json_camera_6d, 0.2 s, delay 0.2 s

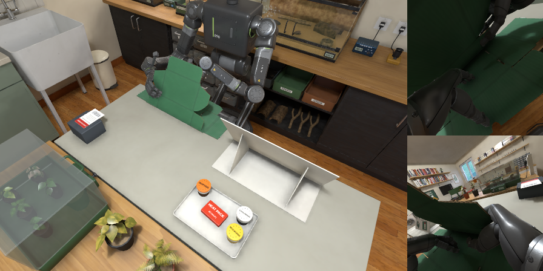R -217 -237 1251, 73 68 -8, -49 44 -75, 36, tips 15 21 124, 21 72 125, 3 72 125, -12 72 122, -28 75 109. L -78 -197 1308, -2 67 74, 71 -52 48, 96, tips 15 12 123, 21 -106 124, 4 -109 125, -13 -107 122, -28 -104 102. Base. Camera 1660, 1 -67 -75
{"right": {"position": [-0.217, -0.237, 1.251], "rotation": [0.474, -0.591, -0.653, -0.489, 0.440, -0.753], "gripper": 0.036, "thumb": [0.015, 0.021, 0.124], "index": [0.021, 0.072, 0.125], "middle": [0.003, 0.072, 0.125], "ring": [-0.012, 0.072, 0.122], "little": [-0.028, 0.075, 0.109]}, "left": {"position": [-0.078, -0.197, 1.308], "rotation": [-0.704, -0.536, 0.466, 0.710, -0.516, 0.479], "gripper": 0.096, "thumb": [0.015, 0.012, 0.123], "index": [0.021, -0.106, 0.124], "middle": [0.004, -0.109, 0.125], "ring": [-0.013, -0.107, 0.122], "little": [-0.028, -0.104, 0.102]}, "base": [0.000, 0.000, 0.000]}

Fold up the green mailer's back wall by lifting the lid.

{"right": {"position": [-0.242, -0.218, 1.222], "rotation": [0.201, -0.372, -0.906, -0.599, 0.685, -0.414], "gripper": 0.041, "thumb": [0.015, 0.019, 0.124], "index": [0.021, 0.075, 0.125], "middle": [0.004, 0.075, 0.125], "ring": [-0.013, 0.075, 0.122], "little": [-0.028, 0.077, 0.109]}, "left": {"position": [-0.076, -0.191, 1.314], "rotation": [-0.703, -0.536, 0.467, 0.711, -0.539, 0.452], "gripper": 0.096, "thumb": [0.015, 0.012, 0.123], "index": [0.021, -0.106, 0.124], "middle": [0.004, -0.107, 0.126], "ring": [-0.013, -0.107, 0.122], "little": [-0.028, -0.104, 0.102]}, "base": [0.000, 0.000, 0.000]}
